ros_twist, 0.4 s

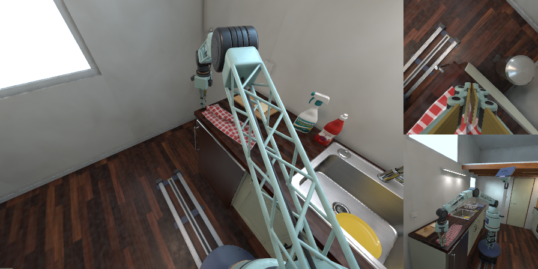R 932 524 215, 0 0 -100, 100 -4 0, 2. Base. Head 19 48. Camera 54 235 907, 63 21 -75, 32 -95 0

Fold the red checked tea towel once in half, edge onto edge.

twist: {linear: {x: -0.007, y: 0.005, z: -0.013}, angular: {x: -0.01, y: -0.01, z: 0.01}}
gripper: {position: 0.000}
cmd_vel: {linear: {x: 0.000, y: 0.000}, angular: {z: 0.000}}
head: {pan: 0.00, tilt: 0.00}
